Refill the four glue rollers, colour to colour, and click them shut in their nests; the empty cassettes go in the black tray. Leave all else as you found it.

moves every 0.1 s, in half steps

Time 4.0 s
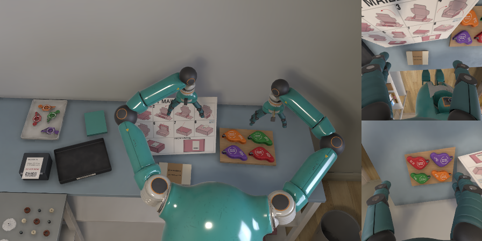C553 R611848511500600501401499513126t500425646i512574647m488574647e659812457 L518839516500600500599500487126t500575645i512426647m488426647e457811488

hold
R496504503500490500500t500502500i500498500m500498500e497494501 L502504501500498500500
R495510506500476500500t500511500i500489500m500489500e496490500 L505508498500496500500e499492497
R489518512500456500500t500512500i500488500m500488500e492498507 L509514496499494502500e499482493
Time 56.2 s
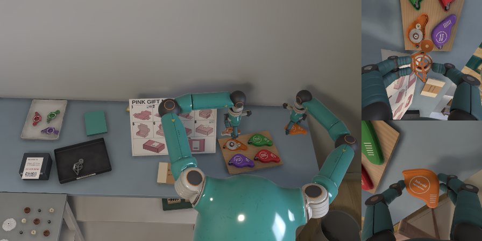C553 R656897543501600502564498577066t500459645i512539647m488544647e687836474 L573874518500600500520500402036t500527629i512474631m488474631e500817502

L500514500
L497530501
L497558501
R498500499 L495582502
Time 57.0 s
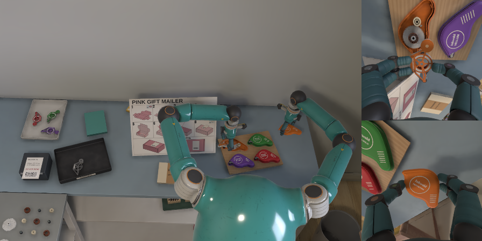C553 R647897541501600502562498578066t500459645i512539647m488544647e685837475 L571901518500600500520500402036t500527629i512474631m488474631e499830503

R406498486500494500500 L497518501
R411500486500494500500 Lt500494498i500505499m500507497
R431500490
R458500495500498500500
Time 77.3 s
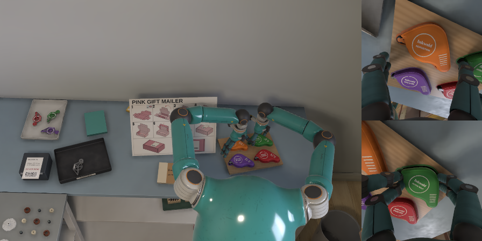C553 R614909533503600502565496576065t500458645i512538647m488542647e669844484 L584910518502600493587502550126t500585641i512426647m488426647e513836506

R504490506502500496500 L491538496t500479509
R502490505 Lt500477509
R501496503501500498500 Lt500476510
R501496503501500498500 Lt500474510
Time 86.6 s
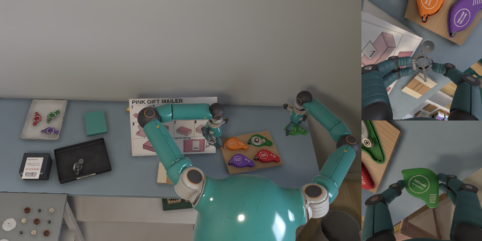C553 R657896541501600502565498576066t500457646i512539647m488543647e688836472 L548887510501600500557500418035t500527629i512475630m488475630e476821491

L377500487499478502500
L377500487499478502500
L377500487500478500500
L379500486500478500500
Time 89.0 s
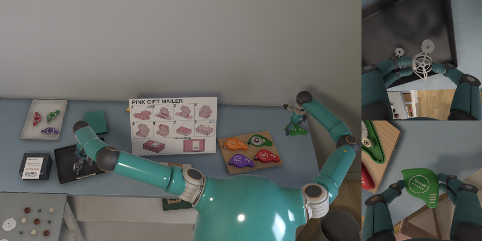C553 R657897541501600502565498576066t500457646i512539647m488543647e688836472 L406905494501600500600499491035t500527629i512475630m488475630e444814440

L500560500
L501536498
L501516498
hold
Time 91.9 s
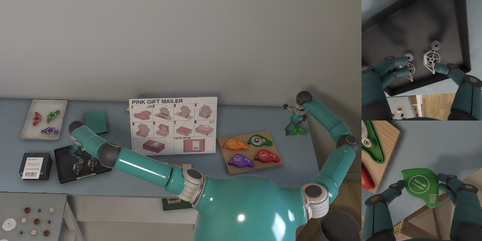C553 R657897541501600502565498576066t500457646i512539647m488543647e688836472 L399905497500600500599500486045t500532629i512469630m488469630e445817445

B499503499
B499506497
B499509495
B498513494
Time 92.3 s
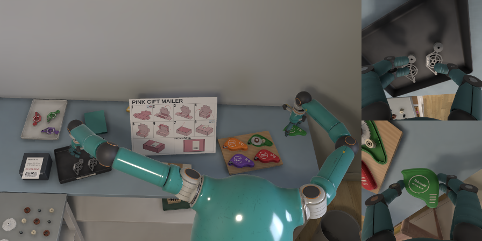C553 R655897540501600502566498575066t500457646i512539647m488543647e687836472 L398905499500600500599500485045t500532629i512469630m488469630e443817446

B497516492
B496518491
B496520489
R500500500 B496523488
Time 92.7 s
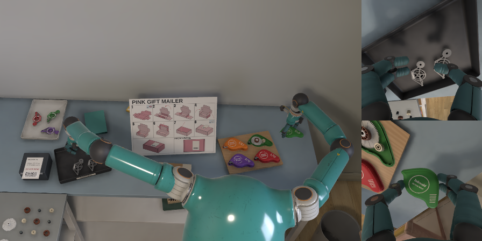C553 R651897537501600502568498573066t500457646i512539647m488543647e681836468 L392905503500600500598500482045t500532629i512469630m488469630e436817450

B496526487
B495528486
B495530485
B495532484
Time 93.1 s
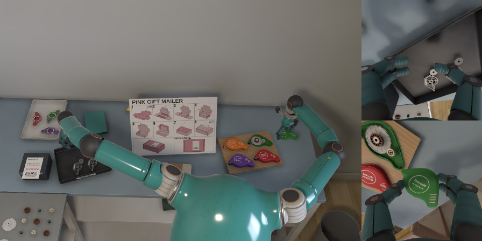C553 R645897534501600502571498570066t500457646i512539647m488543647e671836463 L385905510500600500598500478045t500532629i512469630m488469630e426817455

B494534483
B494535482
B494536482
B494538481
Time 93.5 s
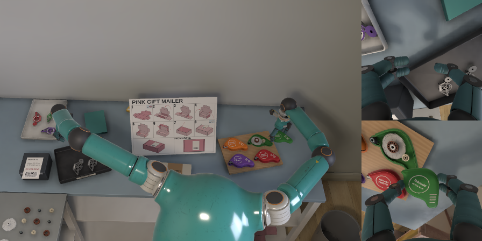C553 R635897529502600502575498566066t500457646i512539647m488543647e659836458 L374905522500600500596500472045t500532629i512469630m488469630e414817463

B493538481
B493538480
B493539480
B494539480
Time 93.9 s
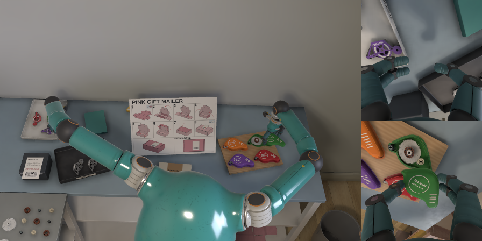C553 R626897525502600502579498561066t500457646i512539647m488543647e645836452 L365905533500600500594500466045t500532629i512469630m488469630e401817473

B494539481
B494538481
B493537481
B493536482
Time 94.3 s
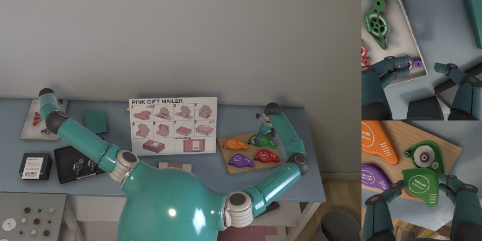C553 R617897522502600501582498557066t500457646i512539647m488543647e631836448 L357905544500600500592500461045t500532629i512469630m488469630e388817483

B494535482
B495534483
B495532484
B495530485
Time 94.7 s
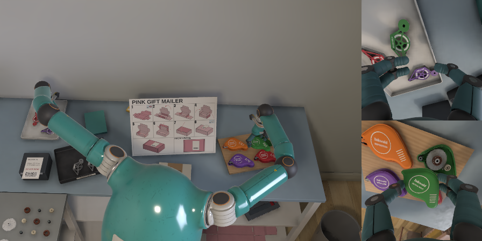C553 R607897520502600501585498552066t500457646i512539647m488543647e618836445 L349906557500600500590500456045t500532629i512469630m488469630e377817493

B495528486
B495525487
B496523488
B497520490
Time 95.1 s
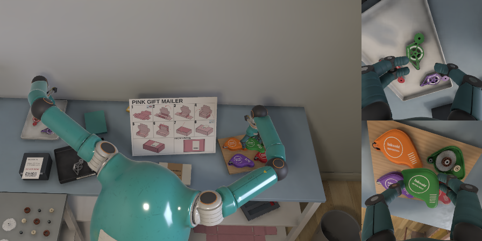C553 R601897518502600501587498549066t500457646i512539647m488543647e608836443 L344905565500600500588500453045t500532629i512469630m488469630e370817500

B497517491
B497515493
B498512494
B498509496
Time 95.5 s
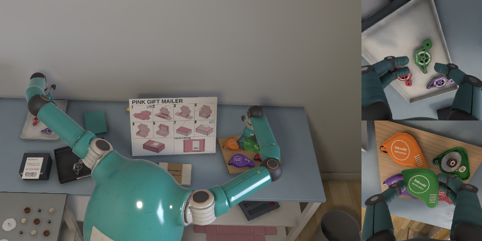C553 R597896517502600501588498547066t500457646i512539647m488543647e602836442 L341906570500600500587500451045t500532629i512469630m488469630e365817505

B499505497
hold
hold
hold
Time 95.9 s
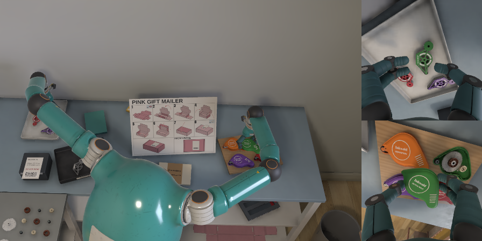C553 R597897517502600501588498547066t500457646i512539647m488543647e601836442 L341905570500600500587500451045t500532629i512469630m488469630e365817506

hold
hold
L501510494
L505520487
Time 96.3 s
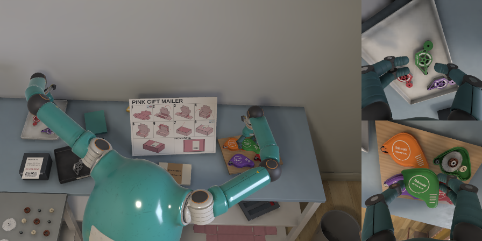C553 R597897517502600501588498547066t500457646i512539647m488543647e601836442 L342907569500600500587500451045t500532629i512469630m488469630e365817506

L504532488
L502538492
L501534498
L500524500
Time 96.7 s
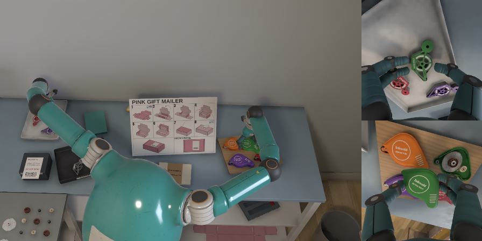C553 R597897517502600501588498547066t500457646i512539647m488543647e601836442 L342914568500600500587500450045t500532629i512469630m488469630e365819507

hold
L500502500
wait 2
Lt500493500i500505500m500505500
hold
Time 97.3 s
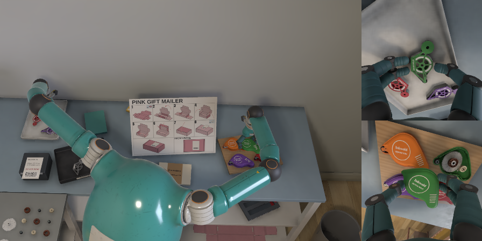C553 R597897517502600501588498547066t500457646i512539647m488543647e601836442 L342915568500600500587500450044t500531629i512470630m488470630e365820508

hold
Lt500501500i500505500
Lt500500499i500501500
Lt500498498i500502499m500502499
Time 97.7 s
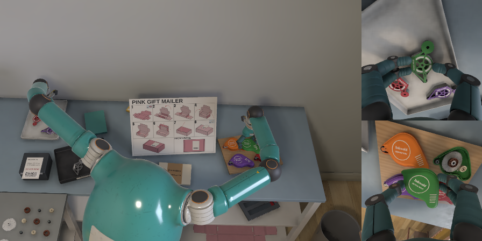C553 R597897517502600501588498547066t500457646i512539647m488543647e601836442 L342915568500600500587500450037t500528630i512474630m488474630e365819508

L500494500i500500499
L500482500t500496499i500502500m500502500
L500464500m500503499
L500442500t500496499i500503499
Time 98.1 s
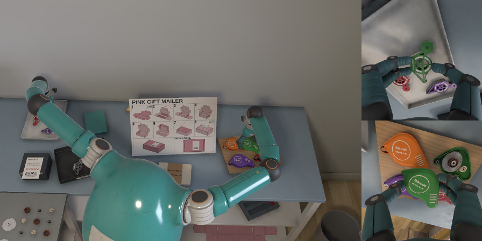C553 R597897517502600501588498547066t500457646i512539647m488543647e601836442 L342909568500600500587500450036t500527629i512474631m488473631e364818506

L500438500t500496499i500504499m500505499
L500452500t500495498
L500472500t500494498i500505498m500505498
hold
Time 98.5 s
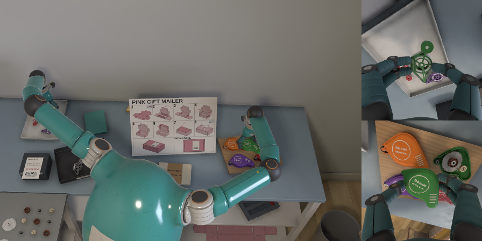C553 R597897517502600501588498547066t500457646i512539647m488543647e601836442 L342900568500600500587500451036t500527629i512474631m488474631e363814502

L500498500
hold
hold
B500499500
B501497501
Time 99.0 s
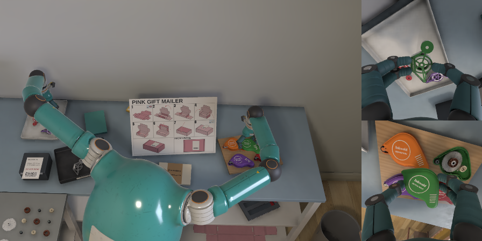C553 R597897517502600501588498547066t500457646i512539647m488543647e601836442 L342900568500600500587500451036t500527630i512474630m488474630e363814502

B502493503
B503490505
B504486507
B505483508
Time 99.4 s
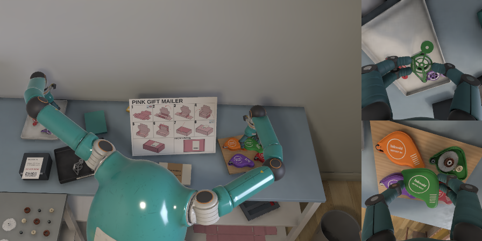C553 R600897518502600501588498548066t500457646i512539647m488543647e605836443 L344900565500600500588500452036t500527630i512474630m488474630e366814499

B505480509
B506477510
B507474512
B508472513
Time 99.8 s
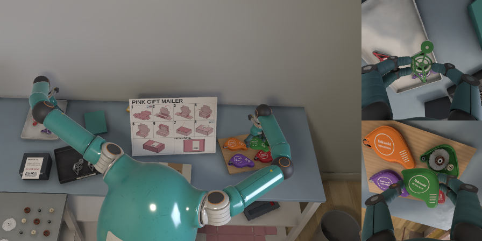C553 R607896520502600501586498551066t500457646i512539647m488543647e614836444 L350900558500600500589500455036t500527630i512474630m488474630e373814493

B509470514
B509468514
B509466515
B510465516
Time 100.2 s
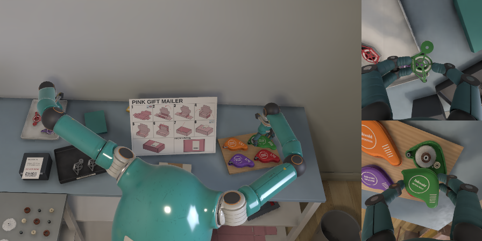C553 R617897522502600501584498555066t500457646i512539647m488543647e627836447 L359900549500600500591500459036t500527630i512474630m488474630e384814486

B511463517
B511462518
B511462518
B510462517
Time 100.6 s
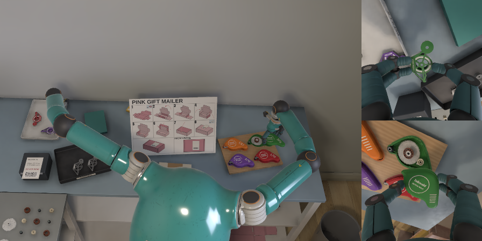C553 R628897526502600501580498559066t500457646i512539647m488543647e642836452 L369900538500600500593500464036t500527630i512474630m488474630e397814477

B510462517
B511463517
B511464517
B510464517
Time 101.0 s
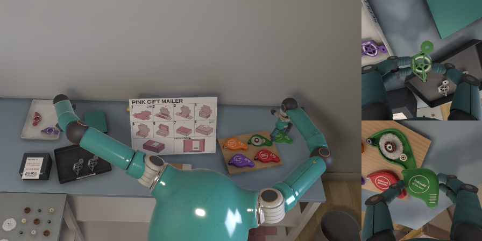C553 R639897531502600501577498564066t500457646i512539647m488543647e656836457 L379900529500600500595500469036t500527630i512474630m488474630e411814469

B510465516
B509467515
L500500500 B509469514
B508471513
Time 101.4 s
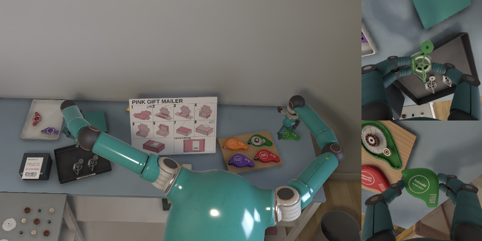C553 R648897535502600502574498567066t500457646i512539647m488543647e669836462 L388900521500600500596500474036t500527630i512474630m488474630e423814463

B507474512
B506476511
B506479510
B505482508
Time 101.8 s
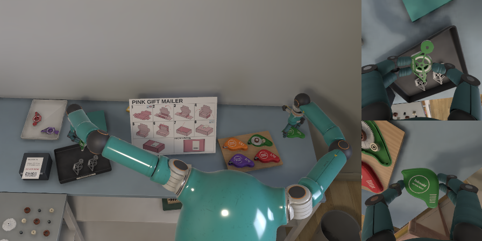C553 R654897538501600502572498569066t500457646i512539647m488543647e678836466 L395900516500600500597500477036t500527630i512474630m488474630e433814458

B504486507
B503489505
B502492504
B501495502
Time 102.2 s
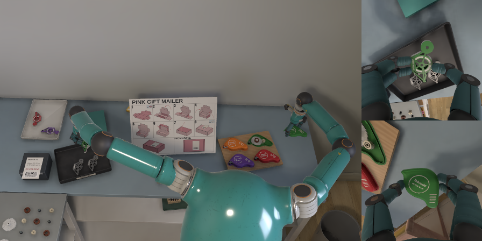C553 R657897539501600502571498570066t500457646i512539647m488543647e683836468 L398900514500600500598500478036t500527630i512474630m488474630e437814456

hold
hold
hold
hold
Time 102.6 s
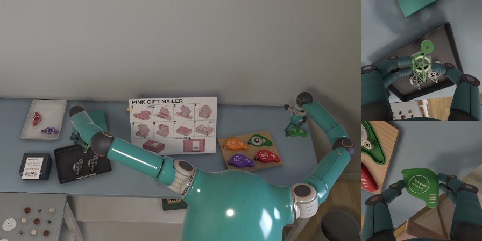C553 R657897539502600502571498570066t500457646i512539647m488543647e683836468 L398900513500600500598500478036t500527630i512474630m488474630e437814456

hold
L500484500
L500466500
L500436500
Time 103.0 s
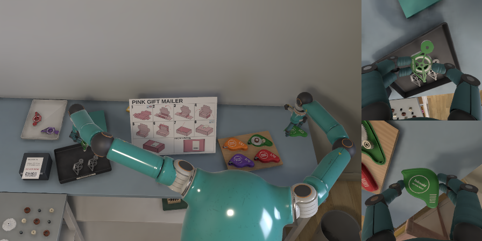C553 R657897539502600502571498570066t500457646i512539647m488543647e683836468 L398895513500600500598500478036t500527630i512474630m488474630e437813455

L502412501
L505400498500502500500
L518408500500504500500
L548438502500508500500
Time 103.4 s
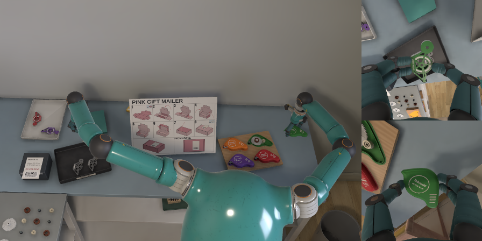C553 R657897539502600502571498570066t500457646i512539647m488543647e683836468 L400876513500600500597500477036t500527630i512474630m488474630e438809449

L580468502498512499500
L606488504498518499500e499490466
L621498505500520500500
L627500506500520500500
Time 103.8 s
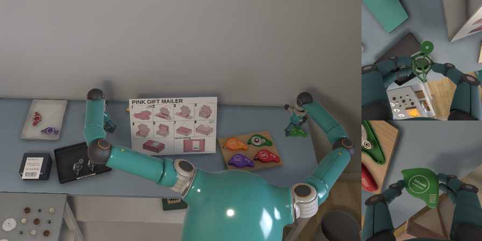C553 R657897539502600502571498570066t500457646i512539647m488543647e683836468 L425872515499600500593501463036t500527630i512474630m488474630e438806442

L627500506499522497500
L627500506499522497500
L627500506498520499500
L627500506498520499500e497512528
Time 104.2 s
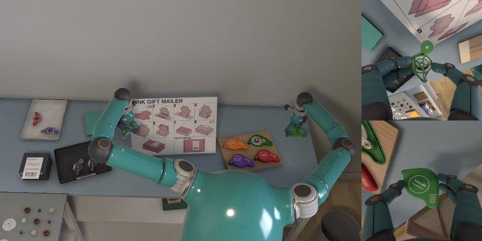C553 R657897539502600502571498570066t500457646i512539647m488543647e683836468 L454872516499600500586501449036t500527630i512474630m488474630e438805443

L627500506501522498500e499516538
L627500506501522498500e503516551
L625500505498522499500
L625498505498522499500
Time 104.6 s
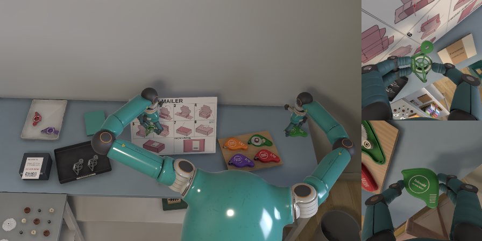C553 R657897539502600502571498570066t500457646i512539647m488543647e683836468 L478872517499600500577501437036t500527630i512474630m488474630e439809454

L625500505500520500500
L627500506501520498500
L627500506499522497500e544526603
L624500507498522499500e557522605
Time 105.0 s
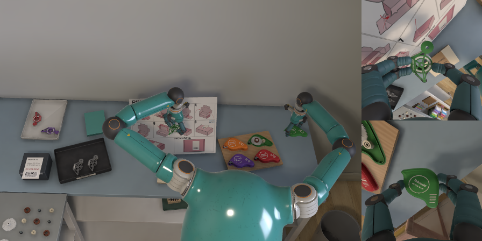C553 R657897539502600502571498570066t500457646i512539647m488543647e683836468 L506872518500600500566500425036t500527630i512474630m488474630e446815475

L624500507500520500500e571518603
L627500506500520500500
L627500506500522500500
L626500508501522498500
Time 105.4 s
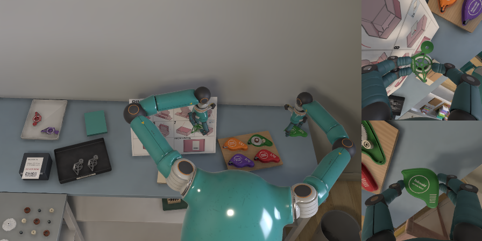C553 R657897539502600502571498570066t500457646i512539647m488543647e683836468 L538872520499600500552500414036t500527630i512474630m488474630e464820498

L626500508501522498500
L627500510500522500500
L625500514500520500500e619502549
L624500520501520498500e619498535
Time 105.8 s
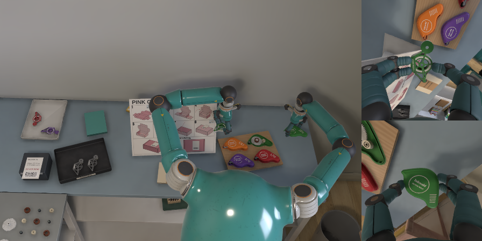C553 R657897539502600502571498570066t500457646i512539647m488543647e683836468 L566872523499600499537500407036t500527630i512474630m488474630e490822511

L624498525501522498500
L623498526501522498500
L618502528503520499500
L601514526503518499500
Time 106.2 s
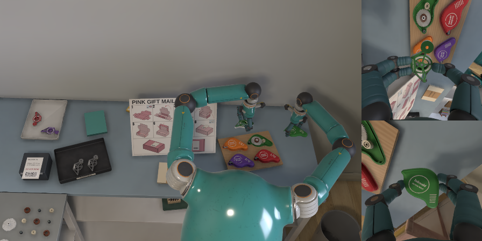C553 R657897539502600502571498570066t500457646i512539647m488543647e683836468 L592872528499600500522500403036t500527630i512474630m488474630e517822515

L578532519501514498500
L543566513501508498500
L516594508
L503606504
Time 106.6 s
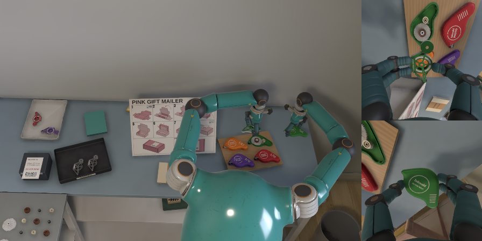C553 R657897539502600502571498570066t500457646i512539647m488543647e683836468 L601889531499600500517500401036t500527630i512474630m488474630e529830514

L500600500
L500572500
L500542500
L500520500
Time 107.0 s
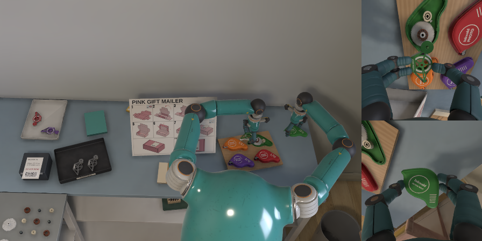C553 R657897539501600502571498570066t500457646i512539647m488543647e683836468 L601903530500600500517500401036t500527630i512474630m488474630e529838514

hold
hold
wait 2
L510502503
L524504505
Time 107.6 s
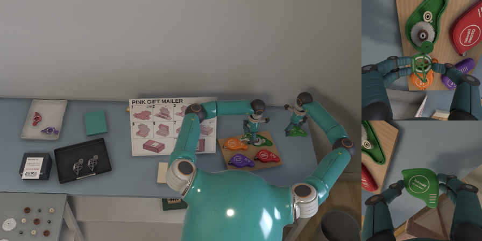C553 R657897539502600502571498570066t500457646i512539647m488543647e683836468 L602903531500600500517500401036t500527630i512474630m488474630e530839514

L543508508
L555510510
L546520510
L528528507
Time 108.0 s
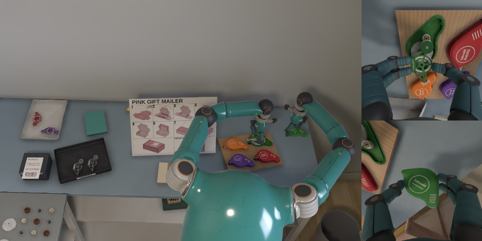C553 R657897539502600502571498570066t500457646i512539647m488543647e683836468 L612906533500600500517500401036t500527630i512474630m488474630e541841510

L512526504
L503518499
hold
L500502500
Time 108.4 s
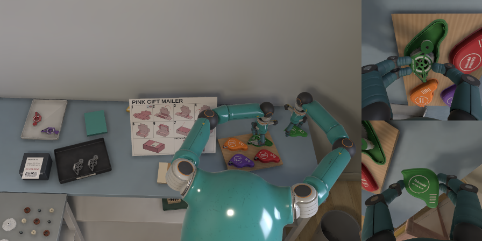C553 R657897539502600502571498570066t500457646i512539647m488543647e683836468 L613910533500600500517500401036t500527630i512474630m488474630e543843509

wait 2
L500500500
L500504500
L501508498
L501510498
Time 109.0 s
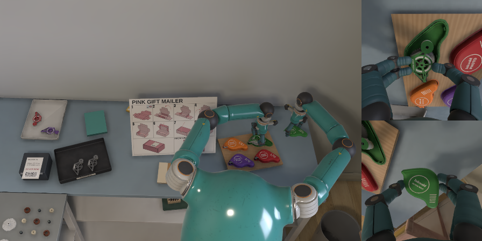C553 R657897539501600502571498570066t500457646i512539647m488543647e683836468 L613911533500600500517500401036t500527630i512474630m488474630e543843509

L500510500
L500510500
L500508500
L500506500
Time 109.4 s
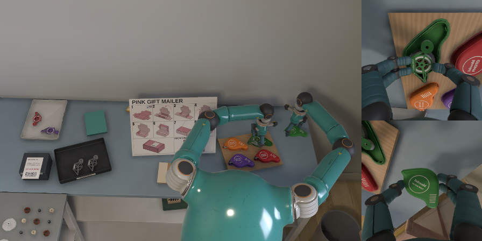C553 R657897539501600502571498570066t500457646i512539647m488543647e683836468 L613913533500600500517500401036t500527630i512474630m488474630e543844509

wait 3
Lt500493497i500505498m500504499
Lt500497499i500503499m500502500
Lt500501500i500501500m500501500
Lt500502500i500498500m500498500
Lt500503500i500497500m500497500
Lt500504500i500495500m500495500
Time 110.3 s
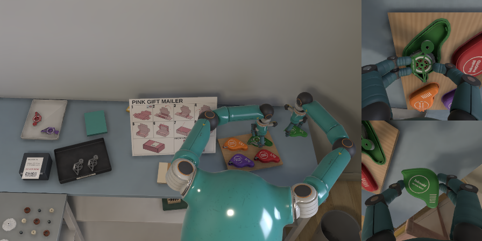C553 R657897539501600502571498570066t500457646i512539647m488543647e683836468 L613913533500600500517500401038t500529630i512473630m488473630e543845509

hold
hold
hold
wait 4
L500492500
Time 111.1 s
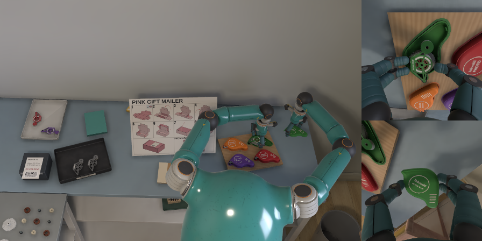C553 R657897539501600502571498570066t500457646i512539647m488543647e683836468 L613913533500600500517500401045t500532630i512469630m488469630e543845509

L500480500
R495500497 L496460498500496500500
R485500495500498500500 L490440493500490500500
R466502487500496500500 L474442480502474501500
